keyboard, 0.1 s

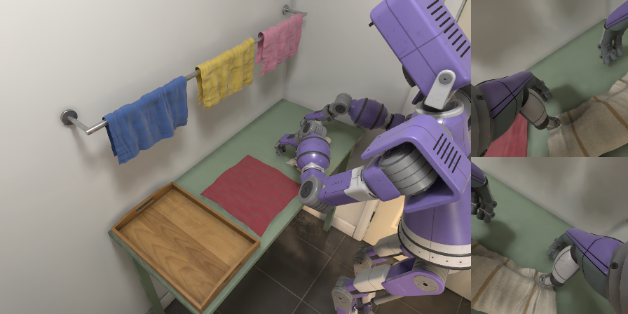R 322 935 1173, -7 100 -6, -76 -2 65, 46, tips 15 16 124, 21 77 125, 4 77 125, -12 77 122. L 213 933 1037, 4 100 8, 76 2 -65, 46, tips 15 -16 125, 21 -77 125, 4 -77 125, -13 -77 122. Base. Camera 972, -1 68 74, 100 2 0

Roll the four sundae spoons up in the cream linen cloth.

R> d3 r5 s2 i1 j1 x1 L> d3 r6 s2 i1 j1
